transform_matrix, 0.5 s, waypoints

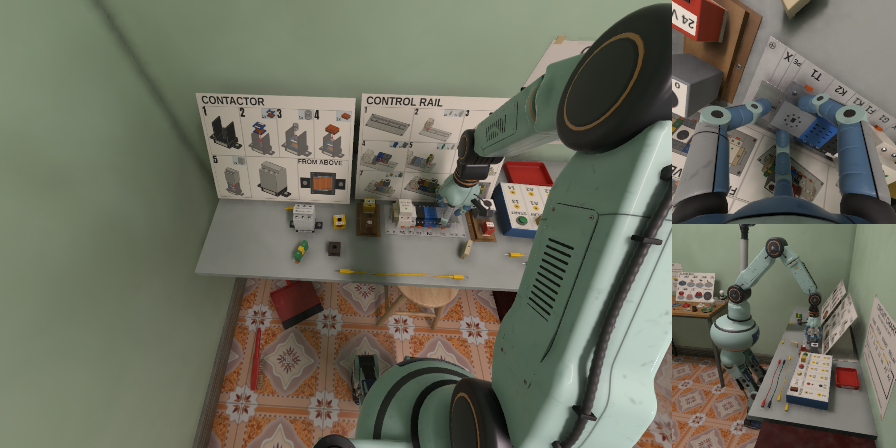R 464 -99 39, 0 -10 -100, 2 100 -10, 38, tips 0 -25 146, 25 12 146, -25 13 146. Base. Camera 39 213 673, 51 2 -86, 4 -100 0
matrix: -1.000 0.017 0.000 0.464 0.017 0.995 -0.098 -0.099 -0.002 -0.098 -0.995 0.039; gripper: 0.038; thumb: 0.000 -0.025 0.146; index: 0.025 0.012 0.146; middle: -0.025 0.013 0.146
base: 0.000 0.000 0.000

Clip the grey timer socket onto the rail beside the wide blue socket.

matrix: -1.000 0.008 0.000 0.464 0.008 0.994 -0.106 -0.097 -0.001 -0.106 -0.994 0.027; gripper: 0.034; index: 0.021 0.013 0.145; middle: -0.021 0.013 0.145
